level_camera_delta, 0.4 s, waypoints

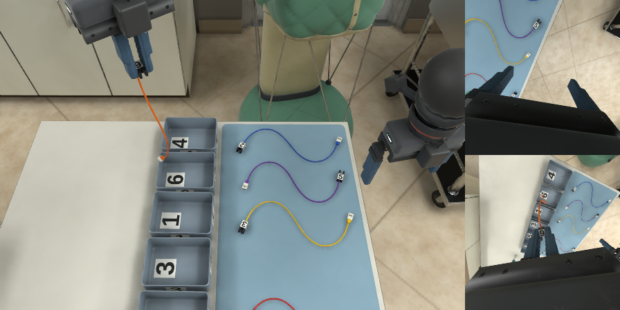R -130 354 392, 0 100 0, 84 0 55, 11. L 282 563 355, 0 100 0, 98 0 19, 110. Camera 726, -1 82 57, 100 1 0

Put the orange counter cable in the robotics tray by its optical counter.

R518658492500481501489 L500500500500500500500
